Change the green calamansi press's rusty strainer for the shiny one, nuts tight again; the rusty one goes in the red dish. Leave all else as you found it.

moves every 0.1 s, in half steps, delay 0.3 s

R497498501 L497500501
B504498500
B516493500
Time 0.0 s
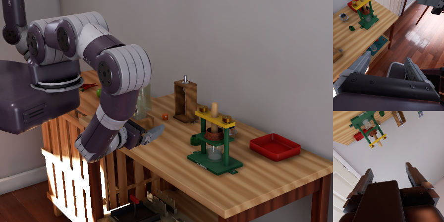C521 R483640594551507586422462550094e477581512 L422637645564573477460506409094e380526655

B530488501
B542483501
B549480501
B551479501
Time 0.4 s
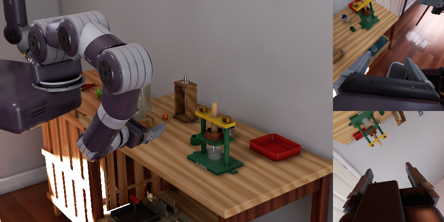C521 R484639594551506586422463550094e480581513 L423636646564573477460507409094e383526656

B545481501
B533486500
B519492500
hold
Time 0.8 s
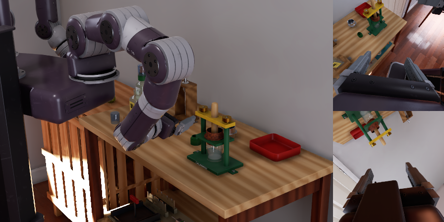C521 R506640610551507586422462550094e498581526 L446637661564574477460506408094e400526669

hold
hold
L503500503
hold
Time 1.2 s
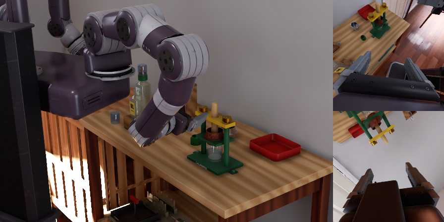C521 R512640614551507586422462549094e505581530 L451637664564574477460506408094e409525674

hold
hold
hold
hold
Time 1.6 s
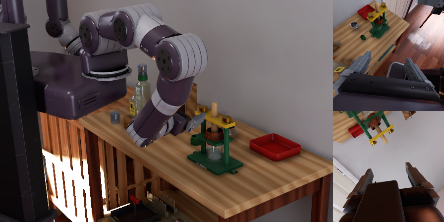C521 R511640613551507586422462549094e506581531 L451637664564574477460506408094e409526674

hold
R503500503498498499500
R507504508494496499500
R509506513490494498500
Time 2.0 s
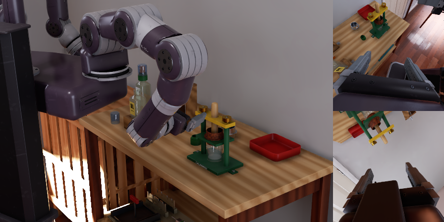C521 R511640613551507586422462549094e506581531 L450637664564574477460506408094e409526674

R512508517486492496500
R516508523485490495500e543470555
R519508531481488493500e548464573
R522508539476486489500e553460586
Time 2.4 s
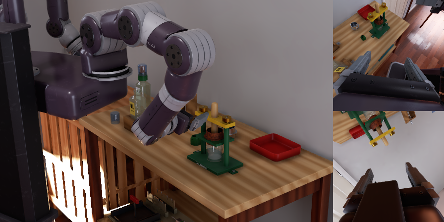C521 R513641615548511587419466548094e510579534 L451637664564574477460506408094e409526674

R525508547474484484500e551456600
R525506556473482481500e537452616 Le501500498
R523506564472480478500
R524514566464476479500
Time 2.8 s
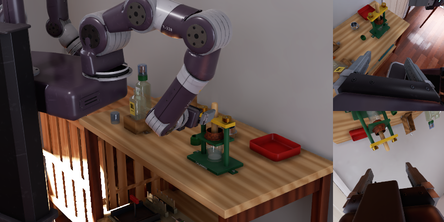C521 R518643622540522589413478544094e521572549 L451637664564574477460506408094e409526674

R536534561450472484500
R556552541434476489500
R579552510427490497500
R593536486428508502500
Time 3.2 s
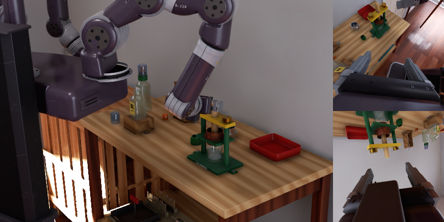C521 R524647634529539587405501531094e529561576 L451637664564574477460506408094e409526674

R598512473434524505500
R590492467440534505500
R573476472448542507500
R550466483455546512500
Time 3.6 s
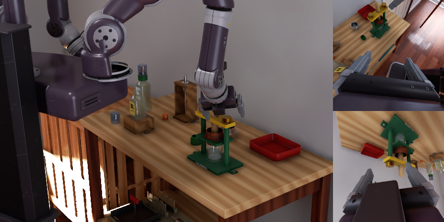C521 R542658635525578557404515522094e527545600 L451637665564574477460506408094e409526674

R519462498466546517500
R493460510477544522500
R471460524484540526500
R462462531490532526500
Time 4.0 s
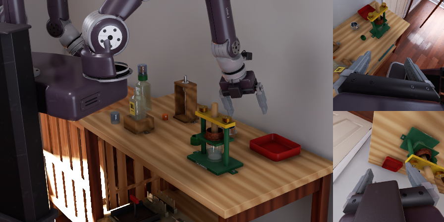C521 R556654630530593521411520540094e518534613 L451637664564574477460506408094e409526674

R456468539495526526500
R455474541498520523500
R460478534502514521500
R469482523501510516500
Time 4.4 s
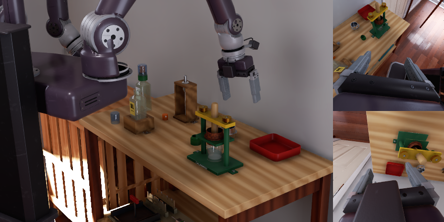C521 R551645637514599501424510564094e510529619 L451637665564574477460506408094e409526674

R482490509500506509500
R492496503
hold
R499500497
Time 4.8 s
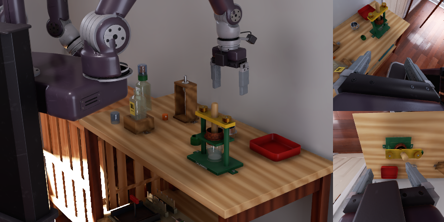C521 R544641644501600499430501572094e507527623 L451637665564574477460506408094e409526674

hold
hold
hold
R496498498
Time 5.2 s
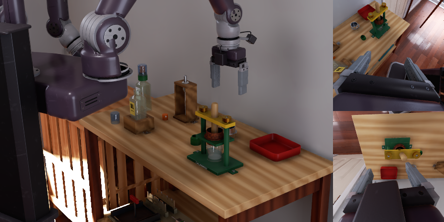C521 R543641644500600500431500572094e507527623 L451637665564574477460506408094e409526674

R495496497
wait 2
R498500499500500500460
R496506498500500500460
R496516498500500500460
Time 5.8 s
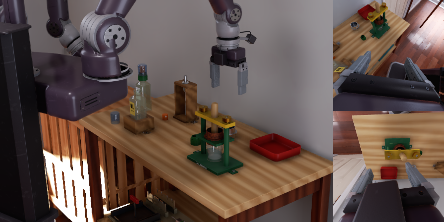C521 R543641644500600500431500572094e507527623 L451637665564574477460506408094e409526674

R495530496500500500478
R494542495
R493548497
R493550497
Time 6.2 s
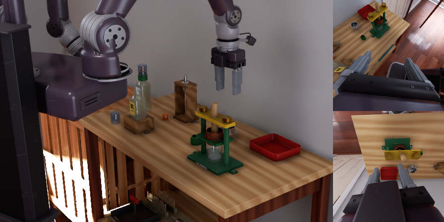C521 R543642644500600500431500572054e507528623 L451637665564574477460506408094e409526674

R493556497
R495558497
R496548498
R497536497
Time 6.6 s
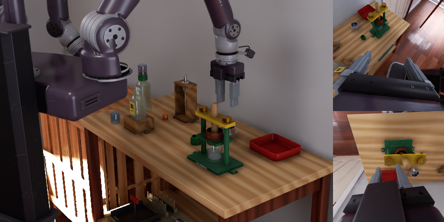C521 R542653643500600499431500572042e512535626 L451637665564574477460506408094e409526674

R498522499
R496512498
hold
R498498499
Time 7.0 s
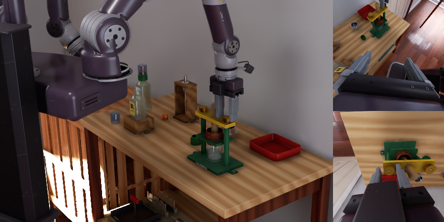C521 R542664643500600500431500572042e516543628 L451637665564574477460506408094e409526674

R498498499500500500460
R498498499500500500460
R498498499501500498460
hold
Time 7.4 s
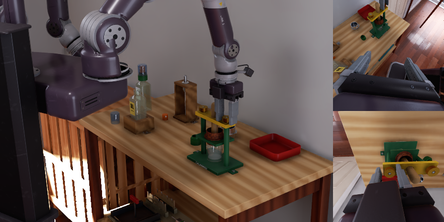C521 R541666642500600500431500572042e516544629 L451637665564574477460506408094e409526674

hold
hold
R501496498498454499500
R501496498498408499500
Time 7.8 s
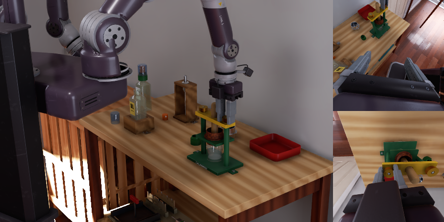C521 R541666643500600500430500572029e516544629 L450637665564573477460506408094e409526674

R501496498499392497500
R499496497497390497500
R498496499497390497500
R496496498497388497500
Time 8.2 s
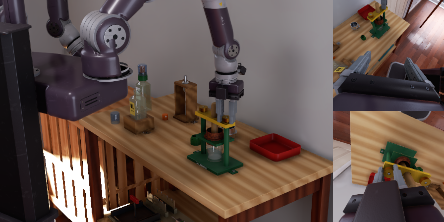C521 R541666643499600500406499535028e516544628 L451637664564574477460506408094e409526674

R496496498497388497500
R495496497497390497500
R492496498499390497500
R493498497499388497500
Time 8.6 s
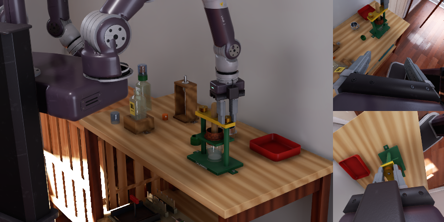C521 R542666643499600500411499455028e516544628 L451637665564574477460506408094e409526674

R491498496499388497500
R491498496499386497500
R490498493496390498500
R490498493496388498500
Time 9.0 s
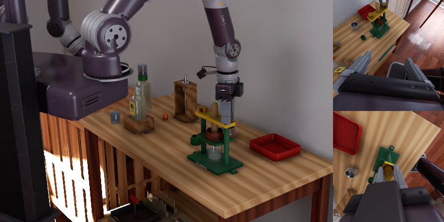C521 R542666643500600500473500404028e516544628 L451637665564574477460506408094e408526673

R491498491496388500500
R491498491496388500500
R495498491496388498500
R495498491496388498500
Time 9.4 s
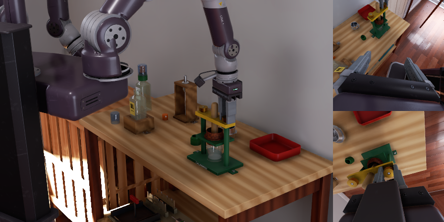C521 R542666644501600501554500416028e516544628 L451637665564574477460506408094e408526673

R495498491495390497500
R495498491495390496500
R495498491496390494500
R495496491496390494500
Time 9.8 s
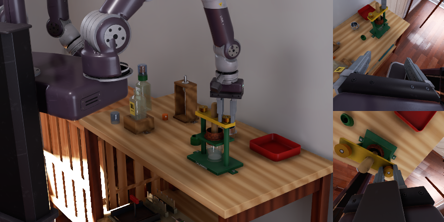C521 R542666644499600502599501484027e516544628 L451637665564574477460506408094e408526673

R497496492496388494500
R497496492495390496500
R497496492497388497500
R497496492497390497500
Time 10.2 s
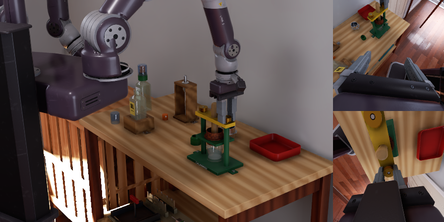C521 R542666644499600501579500562027e516544628 L451637665564574477460506408094e408526673

R497496492498388495500
R497496492497396497500
R497496492499434497500
hold
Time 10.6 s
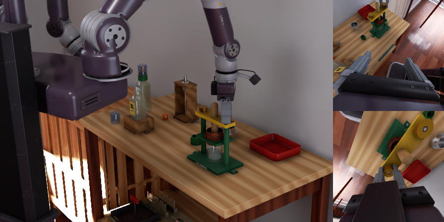C521 R541666643499600500507500600027e516545628 L451637665564574477460506408094e408526673

hold
R499496493498500499500
hold
hold
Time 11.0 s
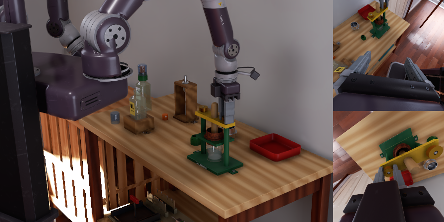C521 R541666643499600501468499595027e515544628 L451637665564574477460506408094e408526673

R499496493500548500511
R497496492500594500500
R497498497502610501500
R497500501502612501500
R498500499501612503500
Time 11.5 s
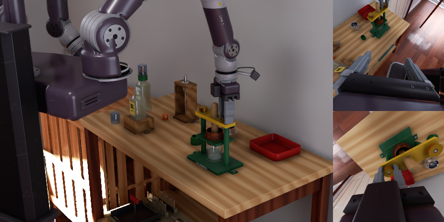C521 R542666643500600500481499598038e516544628 L451637665564573477460506408094e408526673

R498498499501612503500
R498498499502610501500
R496498498502610501500
R496498498504610502500
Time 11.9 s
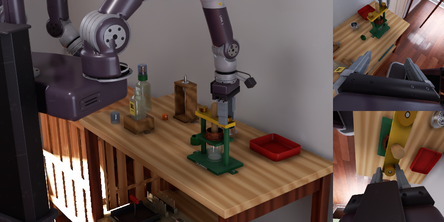C521 R541666642500600500551500586038e515544628 L451637664564574477460506408094e409526674

R498496499504612502500
R498498499501612503500
R498498499501610503500
R497498501504610502500
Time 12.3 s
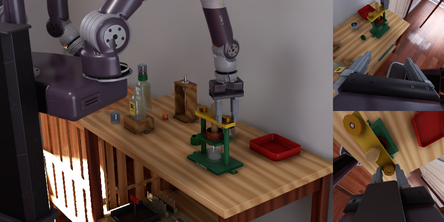C521 R541666642500600500599500510038e515544628 L451637665564574477460506408094e409526674

R497498501504612502500
R496498498502612501500
R496498498502610501500
R498498499504610502500
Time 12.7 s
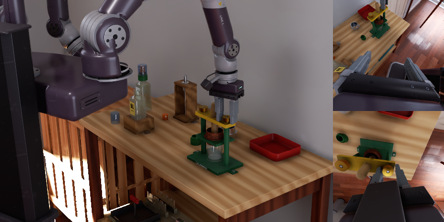C521 R542666643500600500574500433038e515544628 L451637665564574477460506408094e409526674

R498498499504610502500
R498498499503610503500
R498496499501610503500
R498496499502610501500
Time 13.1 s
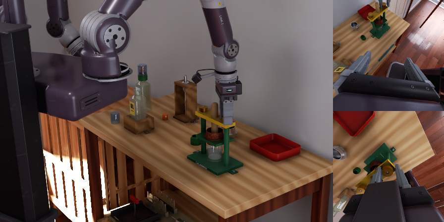C521 R541666643500600500510500401038e515545628 L451637665564574477460506408094e409526674

R496498498502610501500
R496498498504612502500
R498498499504610502500
R498498499502610501500
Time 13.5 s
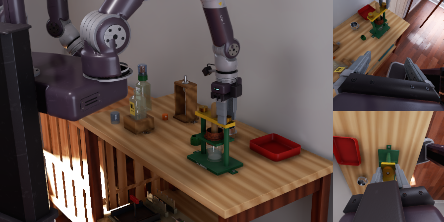C521 R542665643500600500426500433038e515544628 L451637665564574477460506408094e409526674

R498498499502612501500
R498498499502612501500
R496498498502602501500
R496498500502564501500
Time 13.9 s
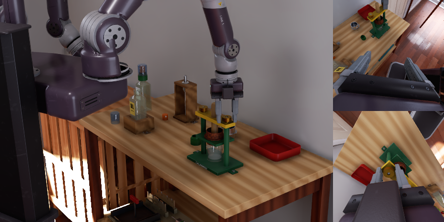C521 R542665642500600500401500510038e515544628 L451637665564574477460506408094e409526674

R497498501500524500500
R498498499500504500500
hold
hold
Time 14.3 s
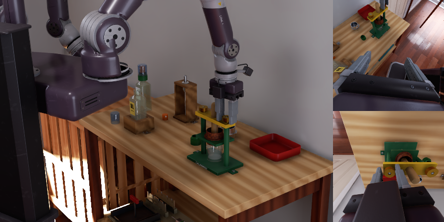C521 R541666642500600500428500569038e515544628 L451637665564574477460506408094e409526674

R498498499498452499462
R498498499498406499500
R498498499499390497500
R497498497497390497500
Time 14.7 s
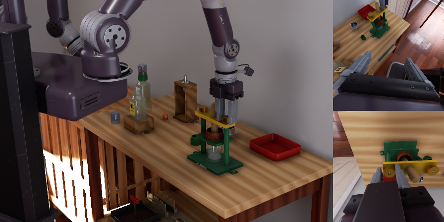C521 R541666643500600500431500573038e515544628 L451637665564574477460506408094e409526674

R497498497497390497500
R497498497497386497500
R495498497497388497500
R495498497495390496500e502498505
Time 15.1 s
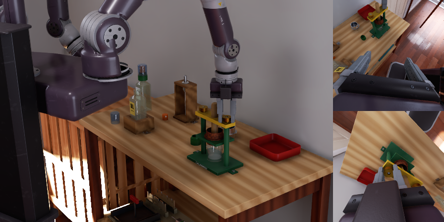C521 R542666643500600501400500506027e515545628 L451637665564574477460506408094e409526674

R495498497498388495500
R493498497497388497500
R494498495497388497500
R492498494499390497500
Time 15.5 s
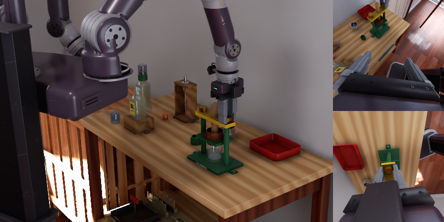C521 R542665643499600500429499430027e516544628 L451637665564574477460506408094e409526674

R492498494499388497500
R492498494497388497500
R493498492496388498500
R491498491496388498500
